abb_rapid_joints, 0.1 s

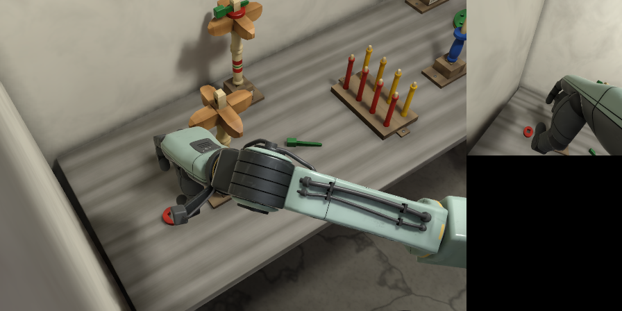R joints -46 -3 109 -32 -66 59, 502 310 219, 24 22 -95, 97 -13 21, 31, tips 21 22 131, 22 91 132, 8 53 90, -13 48 80. Torso joints 777. Camera 52 462 925, 51 -31 -81, -56 -83 -4
MoveAbsJ [-46.0,-2.6,109.4,-32.0,-66.4,58.8], vmax, fine, tool0;
g_MoveTo 30.9;
Set_thumb [21.3,21.8,130.6];
Set_index [21.9,90.8,131.9];
Set_middle [7.5,52.8,90.1];
Set_ring [-13.4,48.5,79.8];
Set_torso [777.1];

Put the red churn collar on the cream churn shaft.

MoveAbsJ [-47.8,-0.9,103.1,-37.2,-68.2,71.5], vmax, fine, tool0;
g_MoveTo 31.2;
Set_thumb [21.1,22.1,130.0];
Set_index [22.0,90.7,132.1];
Set_middle [8.2,52.0,89.9];
Set_ring [-13.4,48.5,79.6];
